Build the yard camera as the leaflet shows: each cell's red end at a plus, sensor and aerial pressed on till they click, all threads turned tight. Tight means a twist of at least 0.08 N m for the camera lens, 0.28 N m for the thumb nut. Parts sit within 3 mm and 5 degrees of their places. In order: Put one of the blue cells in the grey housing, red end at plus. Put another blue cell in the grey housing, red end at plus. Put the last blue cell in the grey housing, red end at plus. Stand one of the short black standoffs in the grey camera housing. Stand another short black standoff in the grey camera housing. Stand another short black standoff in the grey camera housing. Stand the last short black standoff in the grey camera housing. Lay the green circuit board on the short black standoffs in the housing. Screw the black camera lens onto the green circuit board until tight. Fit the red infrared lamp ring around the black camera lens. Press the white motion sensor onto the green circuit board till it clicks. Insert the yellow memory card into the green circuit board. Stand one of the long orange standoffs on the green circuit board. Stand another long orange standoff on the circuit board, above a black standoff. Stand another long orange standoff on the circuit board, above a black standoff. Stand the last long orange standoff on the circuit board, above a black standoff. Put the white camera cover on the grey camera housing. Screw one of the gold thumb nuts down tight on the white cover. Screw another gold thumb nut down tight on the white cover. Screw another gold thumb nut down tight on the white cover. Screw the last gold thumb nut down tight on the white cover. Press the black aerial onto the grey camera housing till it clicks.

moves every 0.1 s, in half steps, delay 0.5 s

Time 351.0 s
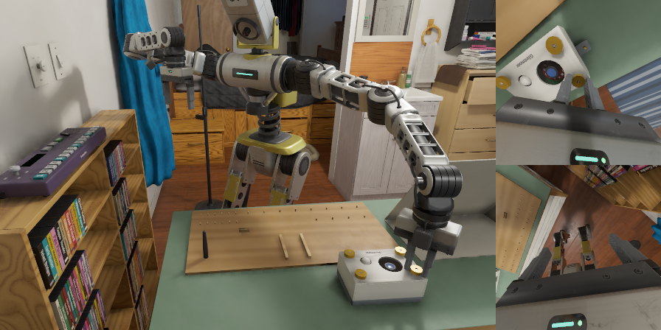C524 R442565518500600500422500562110e394520571 L593626386500600500577500436024e590550455

L500500500500612500500e498494499
L500500500500612500500
L501500498500612500500
L501500498500612500500
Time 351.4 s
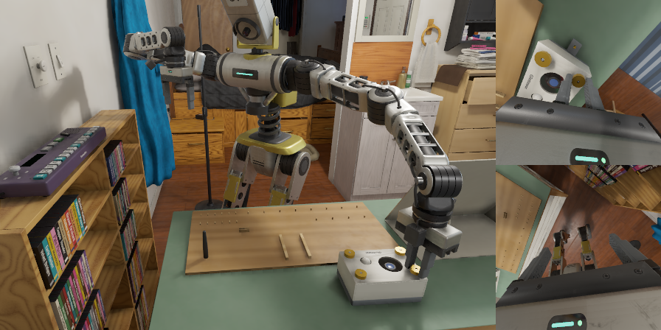C524 R442565518500600500422500562110e394520571 L593626386500600500524500403024e590550455

L501500498500612500500
L501500498498614499500
L499500497498614499500
L498500499500612500500
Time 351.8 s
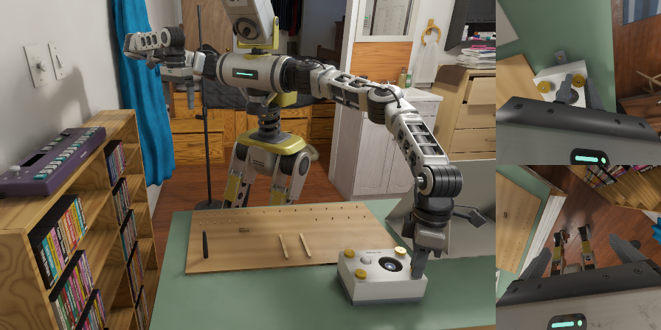C524 R442565518500600500422500562110e394520571 L593626386500600500444500417024e590550455

L498500499500612500500
L498500499500612500500
L498500499500612500500
L498500499500612500500
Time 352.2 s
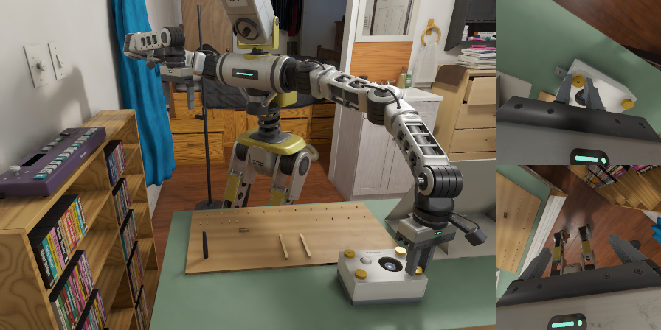C524 R442565518500600500422500562110e394520571 L593626386500600500401500486024e590550455

L498500499500614500500
L500500500502614501500
L502500501502612501500
L502500501500612500500
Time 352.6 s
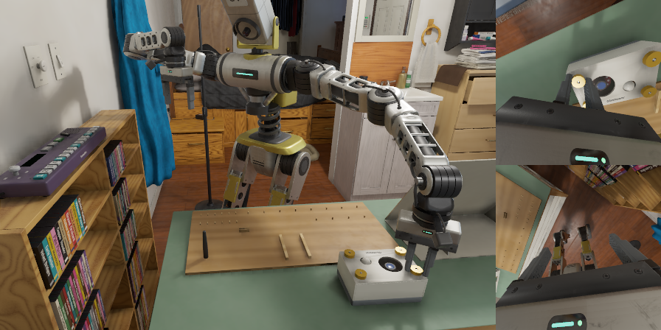C524 R442565518500600500422500562110e394520571 L593626386500600500422500563024e590551455

L502500501500612500500
L501500498500612500500
L501500498500608500500e498496499
L501500498500590500500
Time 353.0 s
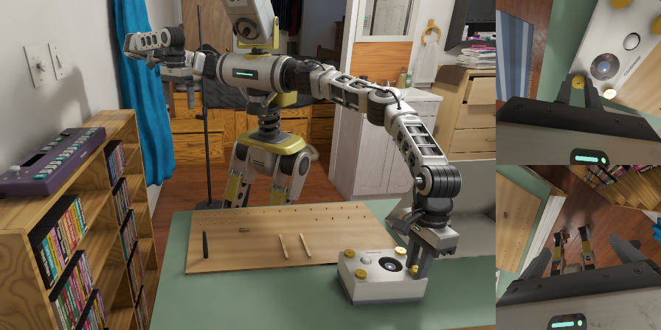C524 R442565518500600500422500562110e394520571 L593626386500600500495500600023e590551455

L501500498500566500500
L501500498500538500500
L500500500500518500507
hold
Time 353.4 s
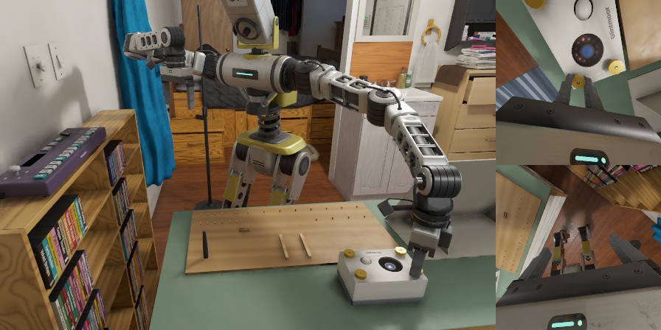C524 R442565518500600500422500562110e394520571 L593626386500600500563500578023e590551455

hold
hold
hold
hold
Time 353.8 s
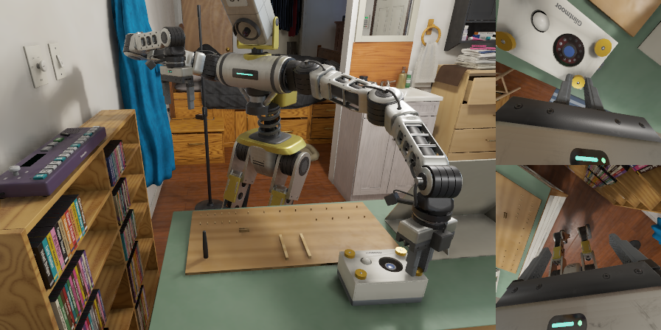C524 R442565518500600500422500562110e394520571 L593626386500600500593500536023e590551455

hold
hold
L500500500500452500500
L500500500500404500500
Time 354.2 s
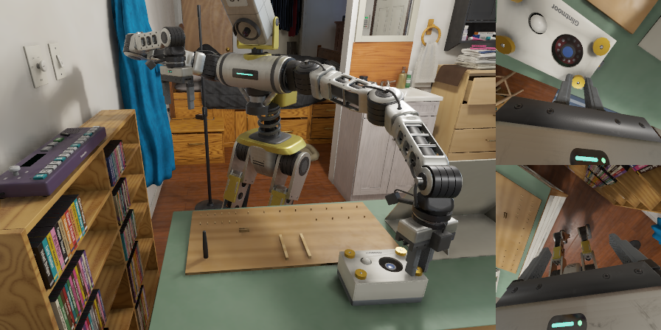C524 R442565518500600500422500562110e394520571 L593626386500600500594500535030e590551455

L500502500500384500500
L500500500500382500500
L500500500500382500500
L500500500500382500500
L500500500500382500500
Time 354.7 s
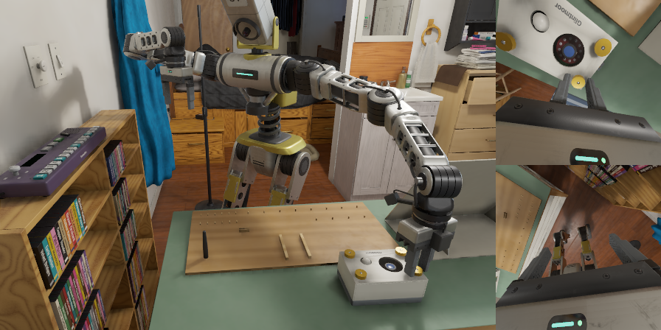C524 R442565518500600500422500562110e394520571 L593626386500600500583500556030e590551455

L500500500498382499500
L500500500498382499500e503492499
L500500500500382500500
L501500498500382500500
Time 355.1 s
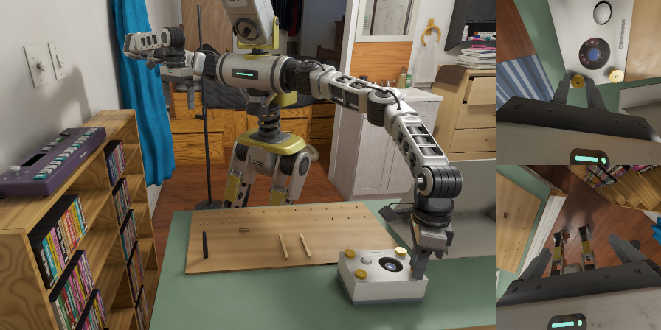C524 R442565518500600500422500562110e394520571 L593626386500600500510500599030e590551455

L500500500500382500500
L500500500500382500500
L500500500500382500500
L500500500500382500500
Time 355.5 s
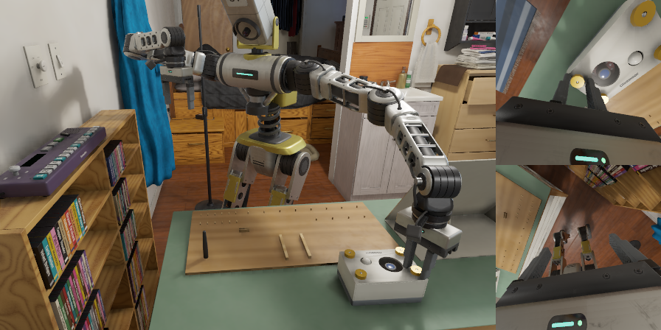C524 R442565518500600500422500562110e394520571 L593626386500600500430500572030e590550455

L500500500500382500500
L500500500500382500500
L500500500500382500500
L500500500500382500500
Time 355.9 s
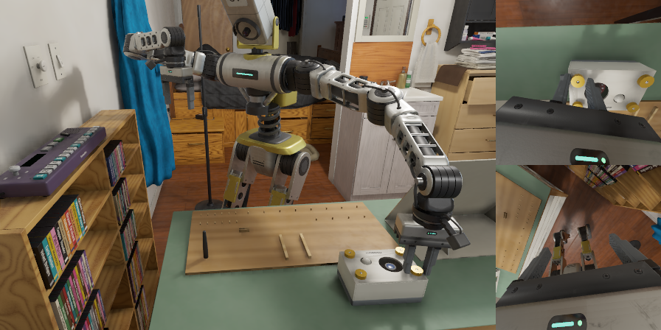C524 R442565518500600500422500562110e394520571 L593626386500600500400500493030e590550455

L500500500500382500500
L500500500500382500500
L500500500500382500500e498492496
L500500500500382500500
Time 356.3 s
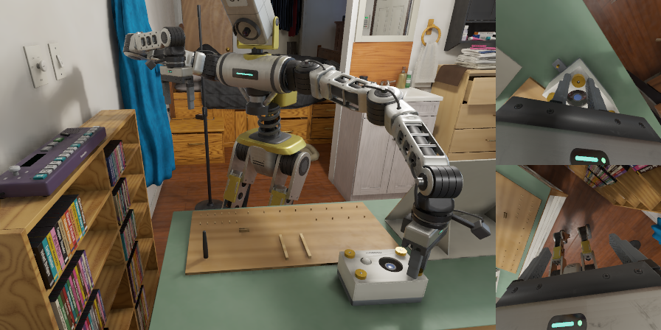C524 R442565518500600500422500562110e394520571 L593626386500600500442500419030e590550455

L500498500500386500500
L502500501500406500500
L500500500500432500500
L500500500500460500500
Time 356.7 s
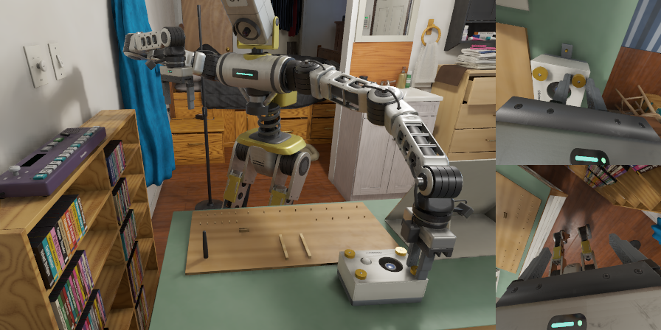C524 R442565518500600500422500562110e394520571 L593626386500600500525500403030e590550455

L500500500500482500492
L500500500500494500500
hold
L499500502500500500497
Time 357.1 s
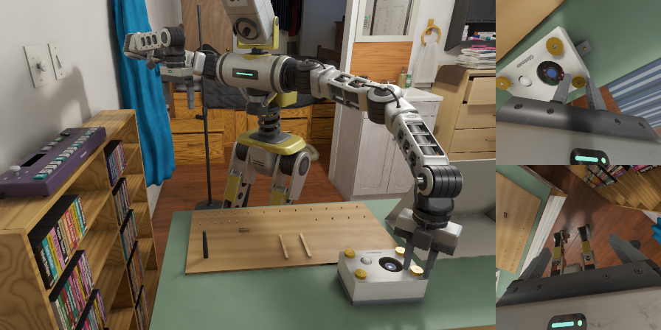C524 R442565518500600500422500562110e394520571 L593626386500600500585500447030e590549455

L499500502500508500500
L499500502500548500496
L499500502500592500508
L499500502501614498500
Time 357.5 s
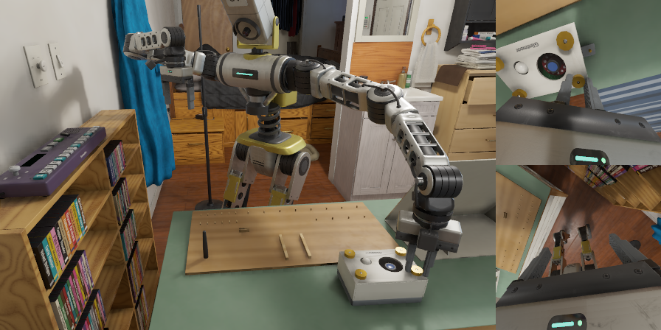C524 R442565518500600500422500562110e394520571 L593626386500600500591500459023e590549455

L499500502501620498500
L497500501502620501500
L497500501502620501500
L499500502500620500500
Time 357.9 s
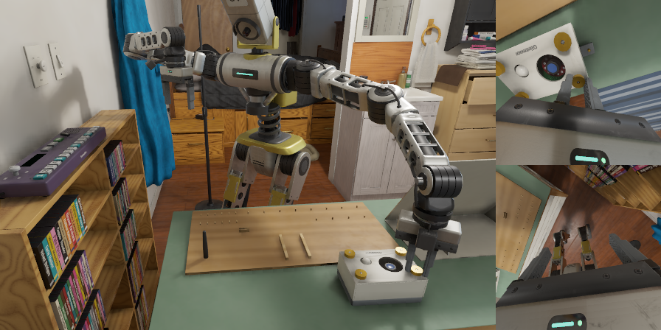C524 R442565518500600500422500562110e394520571 L593626386500600499579500439023e590549455

L499500502500620500500
L499500502500620500500
L499500502500620500500
L499500502501618498500
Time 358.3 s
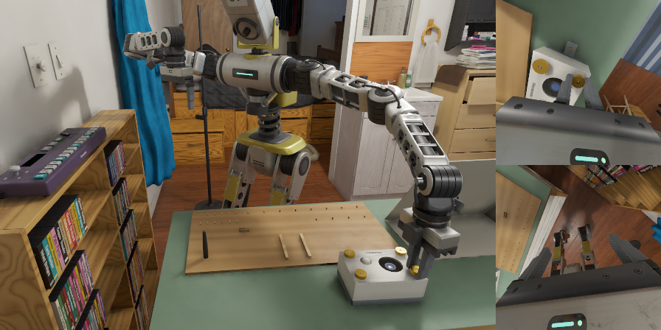C524 R442565518500600500422500562110e394520571 L593626386500600500504500400023e590550455

L499500502501618498500
L499500502502620501500
L499500502502620501500
L499500502500618500500e499492497
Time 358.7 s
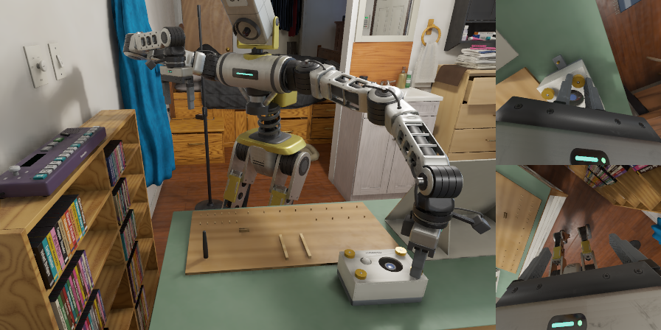C524 R442565518500600500422500562110e394520571 L593626386500600499426500433023e590550455

L499500502500618500500
L499500502500618500500
L499500502500618500500
L499500502500618500500
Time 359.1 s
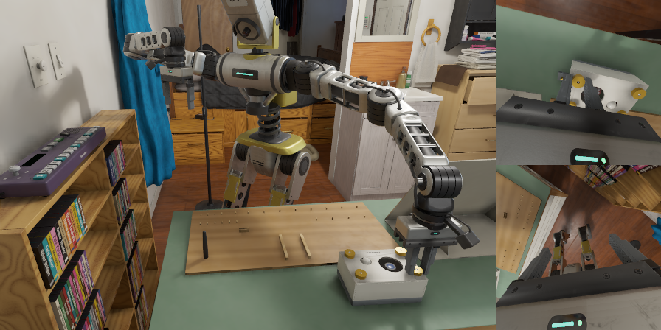C524 R442565518500600500422500562110e394520571 L593626386500600500401500515023e590551455

L499500502501618498500
L499500502501618498500
L499500502502618501500
L500500500502618501500
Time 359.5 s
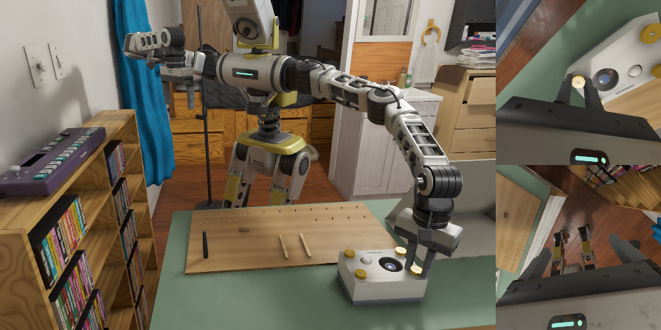C524 R442565518500600500422500562110e394520571 L593626386500600500448500585023e590550455

L500500500500614500500
L500500500500594500500
L500500500500570500500
L500500500500542500500
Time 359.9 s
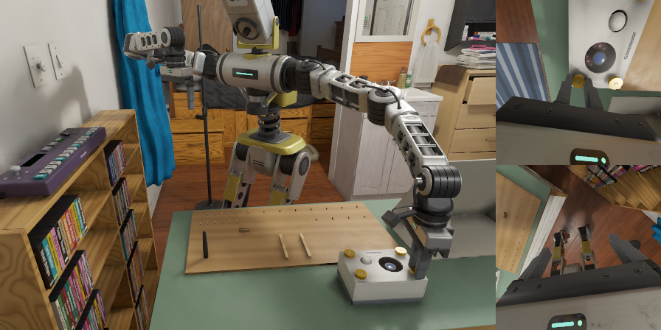C524 R442565518500600500422500562110e394520571 L593626386500600499532500595023e590551455

L500500500500520500510
L500500500500506500507
hold
hold
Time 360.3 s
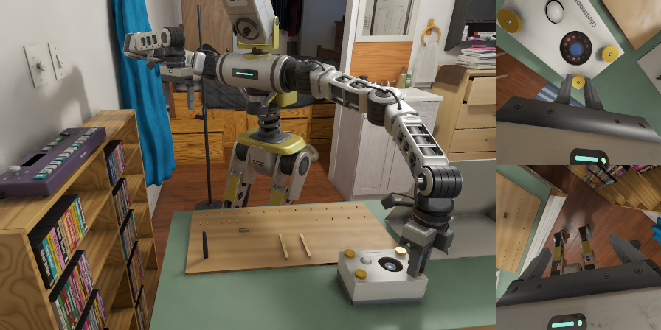C524 R442565518500600500422500562110e394520571 L593626386500600500588500548023e590551455

L500500500
hold
hold
L500500500500452500500
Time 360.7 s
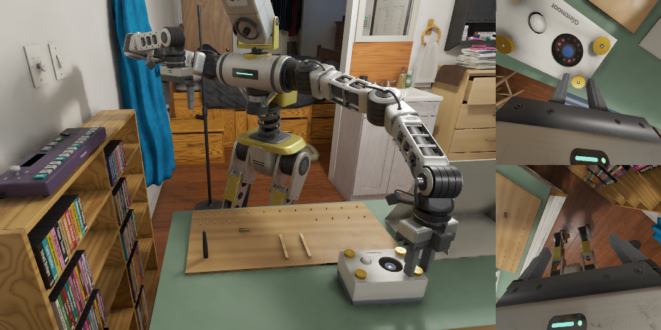C524 R442565518500600500422500562110e394520571 L593626386500600500594500535030e590551455

L500500500500404500500
L500500500500384500500
L500500500500382500500
L500500500500382500500
L500500500500382500500
L500500500500382500500
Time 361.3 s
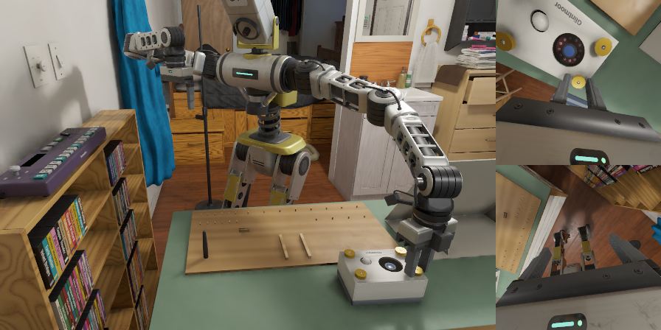C524 R442565518500600500422500562110e394520571 L593626386500600500583500556030e590551455

L500500500500382500500e498492499
L500500500500382500500
L500500500500382500500
L500500500500382500500
